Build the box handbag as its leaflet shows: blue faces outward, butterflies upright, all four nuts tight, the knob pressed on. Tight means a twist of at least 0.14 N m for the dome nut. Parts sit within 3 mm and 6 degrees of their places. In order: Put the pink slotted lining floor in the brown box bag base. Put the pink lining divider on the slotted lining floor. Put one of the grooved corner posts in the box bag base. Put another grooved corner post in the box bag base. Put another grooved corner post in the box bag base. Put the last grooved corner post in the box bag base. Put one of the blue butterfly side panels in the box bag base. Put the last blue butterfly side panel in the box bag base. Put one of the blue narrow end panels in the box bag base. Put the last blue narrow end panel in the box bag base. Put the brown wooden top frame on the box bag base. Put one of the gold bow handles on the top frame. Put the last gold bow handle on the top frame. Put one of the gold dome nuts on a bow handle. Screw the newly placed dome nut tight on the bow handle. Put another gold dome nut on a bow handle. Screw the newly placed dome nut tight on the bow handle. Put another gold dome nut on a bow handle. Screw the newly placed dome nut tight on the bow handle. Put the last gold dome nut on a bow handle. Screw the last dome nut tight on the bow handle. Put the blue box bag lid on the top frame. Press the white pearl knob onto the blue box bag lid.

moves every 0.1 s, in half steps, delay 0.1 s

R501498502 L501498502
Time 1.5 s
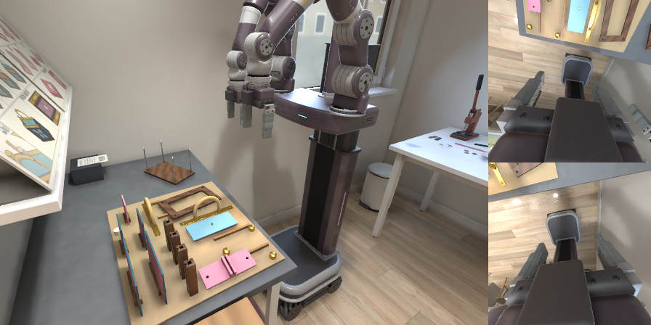C526 R493579508500600500448500586094e519461533 L509562433499600500448500586094e558462458

B501500503
B503500509
B506501519
B509501528
B512501537
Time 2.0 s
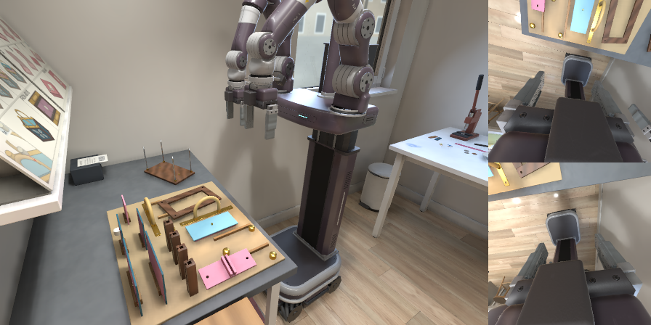C526 R492578502500600500444500583094e516461529 L512562428500600500444500583094e559462456

B514502546
B516503554
B519503561
B521503567
B522503572
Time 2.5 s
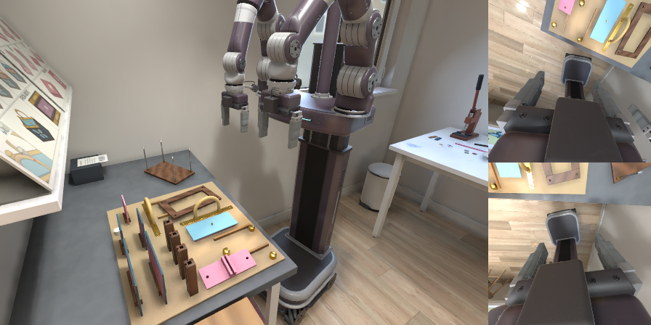C526 R492579478500600500428500569094e510461509 L527562410500600500428500569094e567462447

B523504576
B524504579
B525504582
B525504582
B525504581
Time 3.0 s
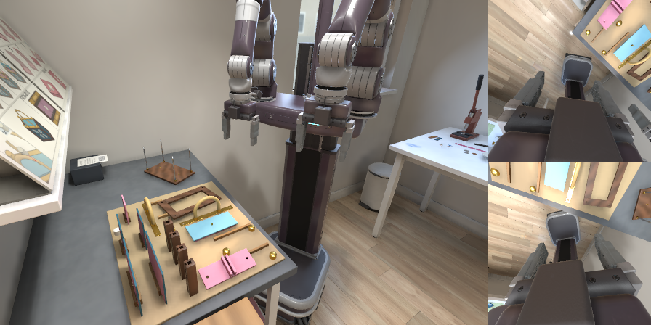C526 R500579445500600501411500545094e508461480 L553562390500600500411500545094e581462437

B525504580
B524504578
B523504574
B521503569
B519503563
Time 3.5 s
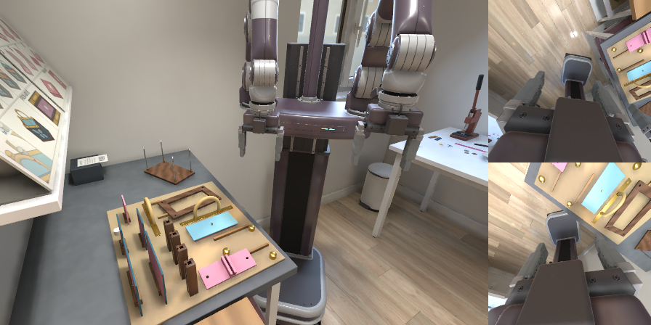C526 R516579417500600501402500518094e514461453 L582562379500600500402500518094e596462433

L501498504 B517503557
B516502549
B513501541
B510501531
B507501522
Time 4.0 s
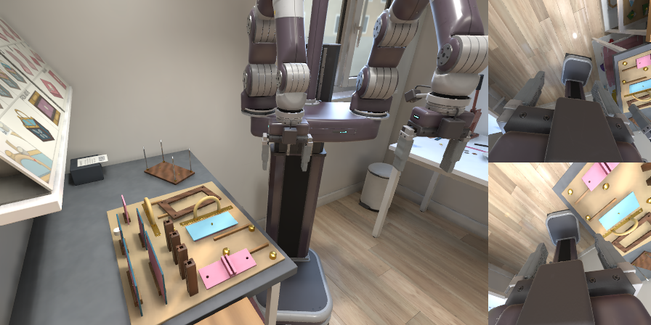C526 R530579403500600501400500501094e521461438 L602563377500600500400500501094e606462432

B504501513
hold
hold
hold
hold
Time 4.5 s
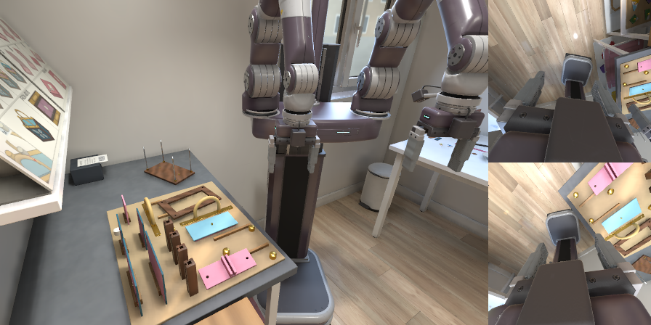C526 R532578401500600500400500499094e523461436 L604562377500600499400500499094e607462432

hold
hold
hold
hold
hold
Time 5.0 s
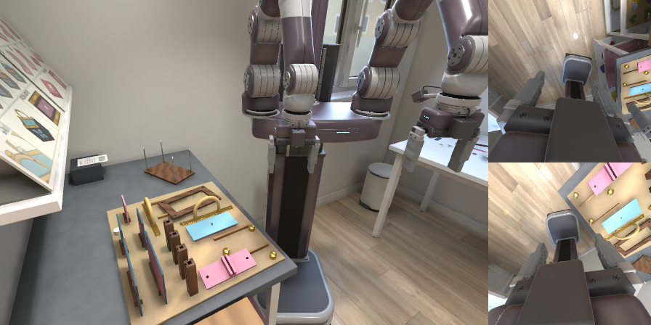C526 R532579401500600501400500499094e523461436 L604562377500600499400500499094e607462432

hold
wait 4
R501498504
hold
R499498503
hold
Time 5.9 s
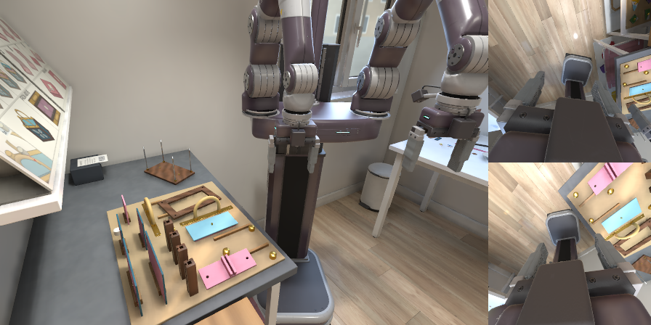C526 R532578401500600501400500499094e523461436 L604562377500600499400500499094e607462432

R497500499500498500493
R482510488500494500500
R464522472500486500488
R441536456505478504500
R423546441509470506487
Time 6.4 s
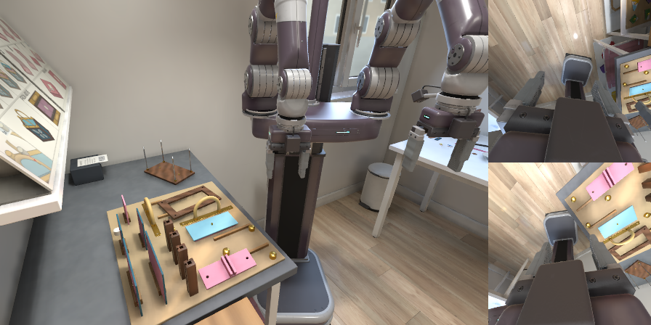C526 R525583396499600502401500489075e520465429 L604562377500600499400500499094e607462432

R413554436515466507500
R410556436516466509488
R414562438515468507500
R419570442513470505492
R429582449508472504500
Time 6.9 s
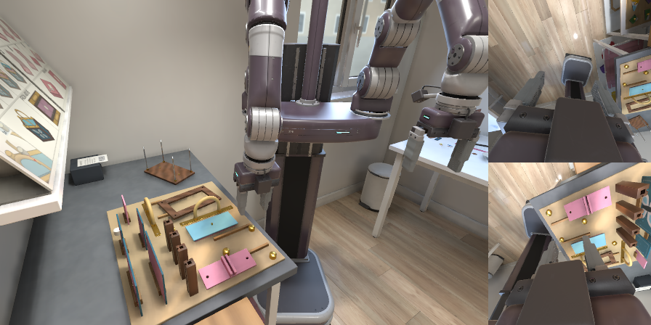C526 R502600378493599516408500460042e509484407 L604562377500600499400500499094e607462432

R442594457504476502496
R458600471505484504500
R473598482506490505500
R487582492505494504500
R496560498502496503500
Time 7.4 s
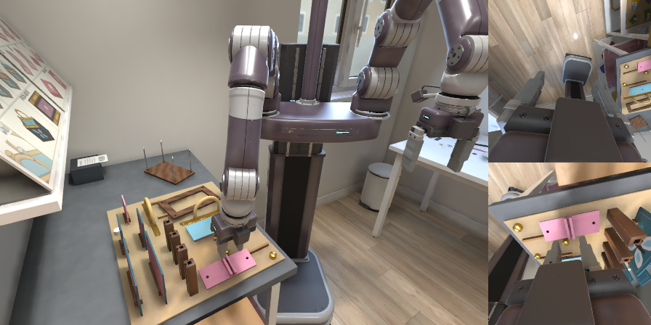C526 R492625371489597521414501448038e504508394 L604562377500600499400500499094e607462432

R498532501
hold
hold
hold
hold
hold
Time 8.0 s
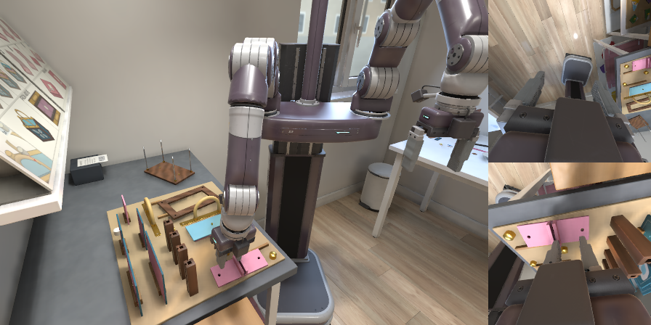C526 R492629371488597521415500448038e504512393 L604562377500600500400500499094e607462432

hold
R524500503489504495500
R542502505483508490500
R542500508491508494500
R527498508501506502500
R513498505
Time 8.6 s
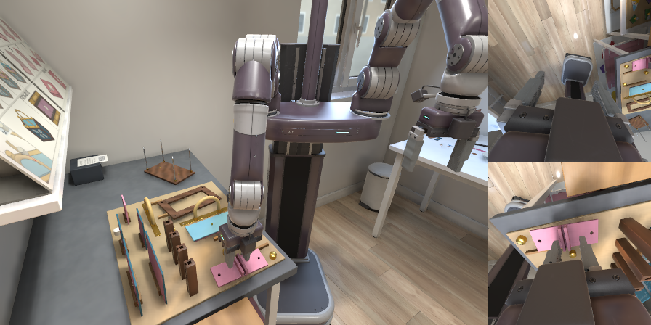C526 R499629372492599515412500452038e507510394 L604562377500600499400500499094e607462432

hold
hold
hold
hold
hold
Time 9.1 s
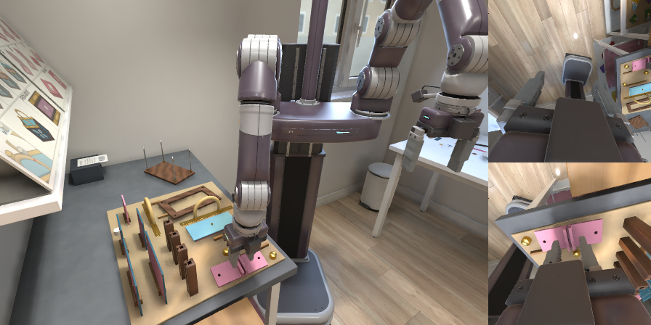C526 R500629372491598516412500452038e508510394 L604562377500600499400500499094e607462432

R500518507
R498536511501500497500
R497536509
R497524507
R499512506
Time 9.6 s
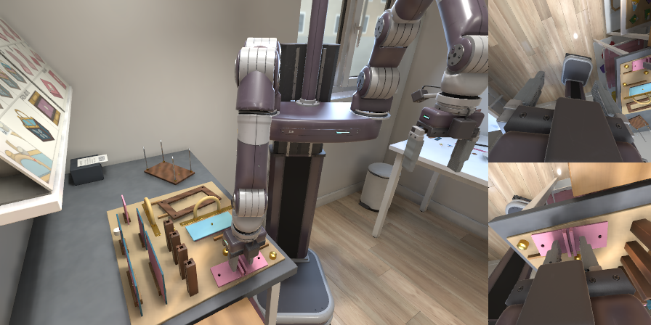C526 R499636373492598517412501452038e507516393 L604562377500600499400500499094e607462432

hold
hold
R501498502500500500462
hold
hold
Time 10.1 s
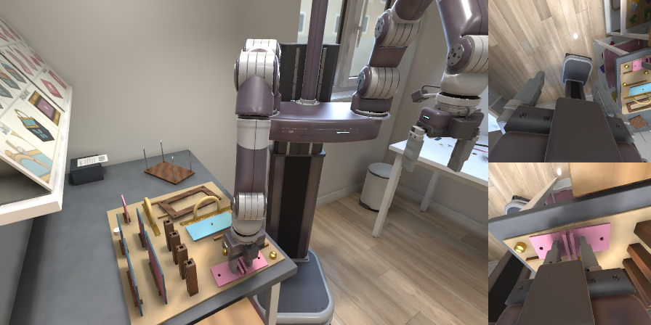C526 R499637374492598517412501452023e507516393 L604562377500600499400500499094e607462432

hold
hold
hold
R498468501
R498438504497500499500
R493422515492504496500
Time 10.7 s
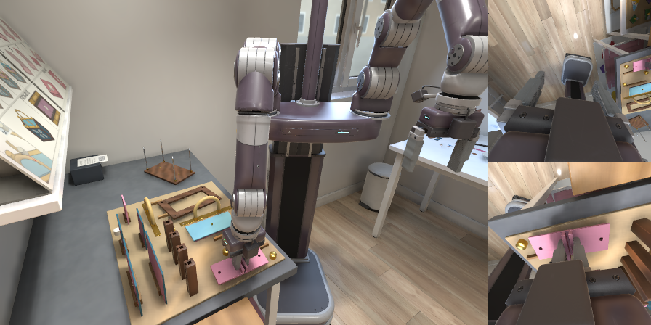C526 R499631374493599515412501452017e507510394 L604562377500600500400500499094e607462432

R485424527486506490500
R471438546482510491500
R459456567480516492500
R447470589488522496500
R436478604496524498500
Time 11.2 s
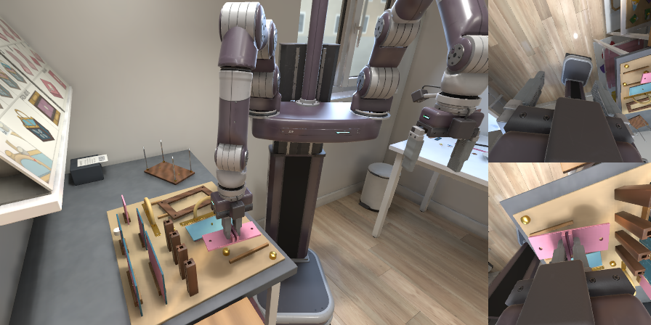C526 R490616388500600501407500463017e496491407 L604562377500600500400500499094e607462432

R431480612500526500500
R431480615501526502500
R431480615501526502500
R430480613500526500500e443482590 Le500498500
R430478611500526500500e451482602
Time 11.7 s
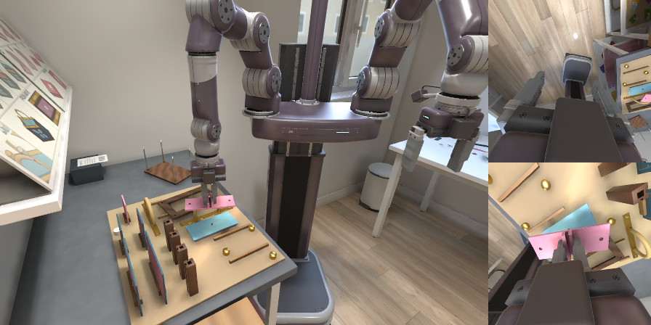C526 R472612418500600499401500486017e477484425 L604562377500600499400500499094e607462432

R429476612502526499500
R427476613502526499500
R426476611502526499500
R425476610503526501500e481484607 Le500498500
R424474612503526501500e497488606
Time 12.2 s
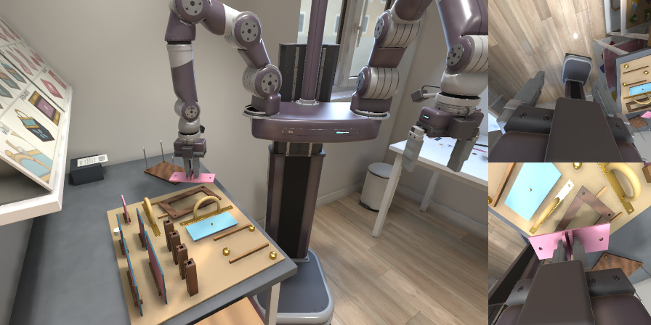C526 R453607448500600500401500510017e463480451 L604562377500600500400500499094e607462431

R425472614500526500500e498488600
R428476615500526500500e491494589
R429480616503526501500e489500580
R428480617503524501500
R429480616503526501500
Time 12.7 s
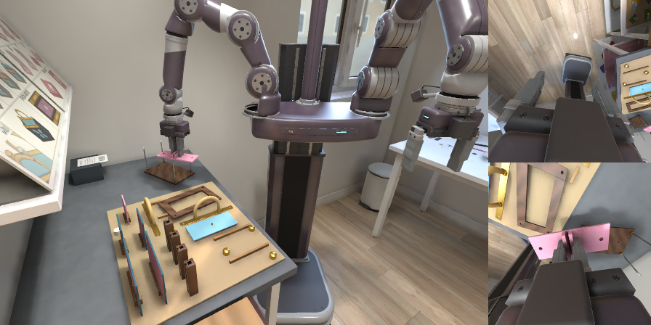C526 R434601477500600499406501533017e461479475 L604562377500600500400500499094e607462431

R431480612503526501500
R439490602503522501500
R448504587503518501500
R460528566503514501500
R471552546503510501500
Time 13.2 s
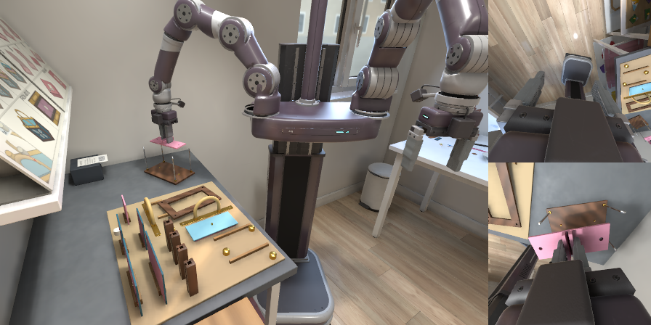C526 R419602502500600499414501551017e456486489 L604562377500600499400500499094e607462431

R484580526501506502500
R493600512501504502500
R499602503
R500590500
R501564497
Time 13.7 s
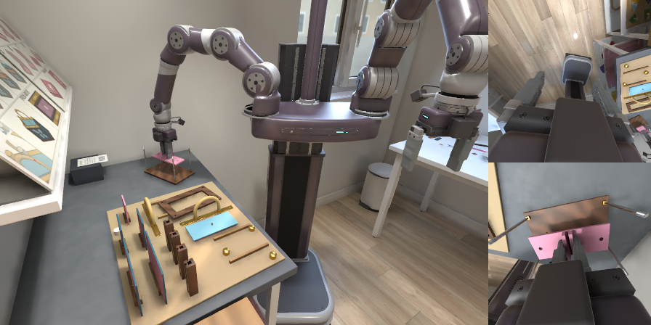C526 R417626505500600500416500553017e447506494 L604562377500600499400500499094e607462431

R502538499
R502516499
hold
hold
hold
hold
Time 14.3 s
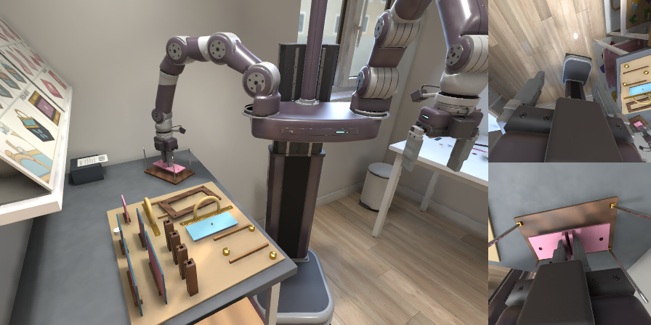C526 R417631505500600500415500553017e446511494 L604562377500600499400500499094e607462431

hold
R502498499
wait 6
R502500499499500498500
R502504496
R502508496499500498500
R502510499
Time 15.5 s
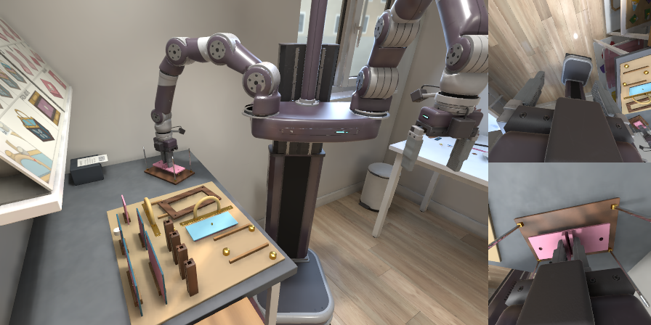C526 R417632505501600499415501553017e446512494 L604562377500600499400500499094e607462431

R502510499
R502508499
R502508499
R503510501
R501510502
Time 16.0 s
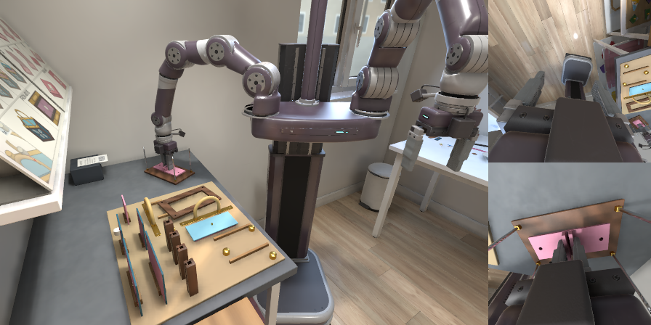C526 R417635504501600499415502553017e445515494 L604562377500600499400500499094e607462431

R500508500
R500506500
hold
R503498501
hold
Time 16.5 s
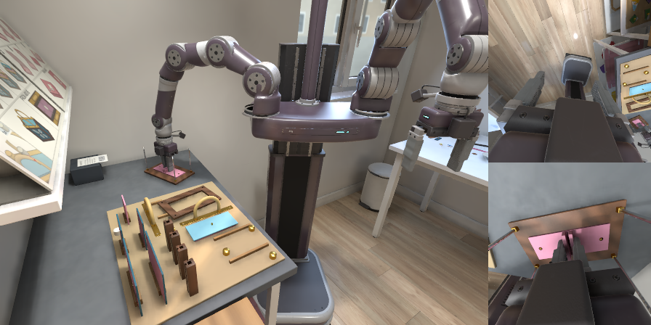C526 R417637505501600499415501553017e445516494 L604562377500600499400500499094e607462431

hold
hold
hold
hold
R502498499500500500512
hold
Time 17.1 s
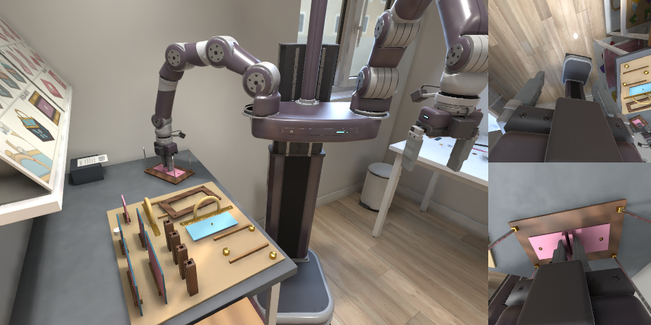C526 R417637504501600499415501553022e445516494 L604562377500600499400500499094e607462431

hold
hold
R503486501
R502458499
R499438491500496500500
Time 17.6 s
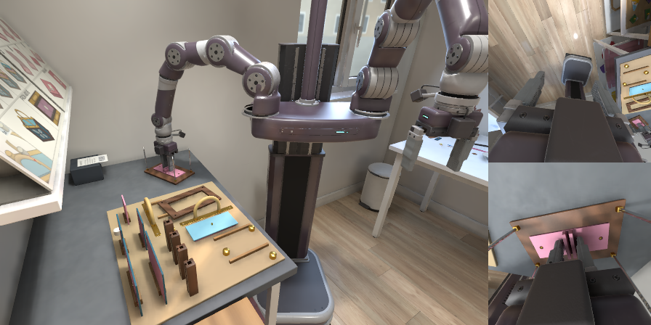C526 R417633504501600499415501553029e446512494 L604562377500600499400500499094e607462431

R499430477500490500500
R497436456500482500500
R490450432500474500500
R484464409500466500500
R483470390500458500500
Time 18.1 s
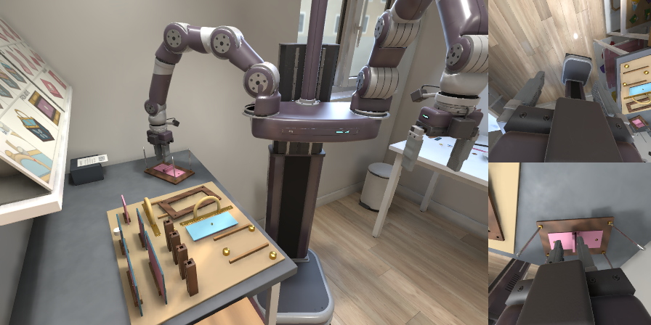C526 R414618490501600500407501536029e447499483 L604562377500600499400500499094e607462431

R482472379498452501500
R483472376498450501500
R482472374497450499500
R481474377499452498500
R481474377499452498500
